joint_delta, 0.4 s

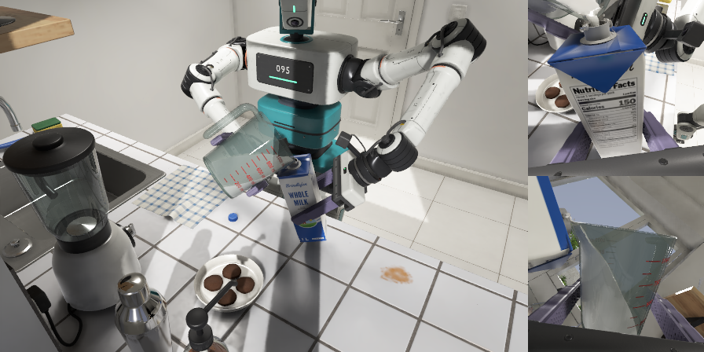R joints 94 -11 -119 68 -30 -72 -98, 642 196 295, 79 39 48, -7 -72 69, 108. L joints -34 132 7 94 5 50 -87, 506 267 129, 23 -69 -69, -89 -44 14, 66. Torso joints 375. Camera 1109 589 693, -67 -47 -57, -56 83 -2

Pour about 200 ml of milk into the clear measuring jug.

R500501501502499498500494 L504501498502500501501494
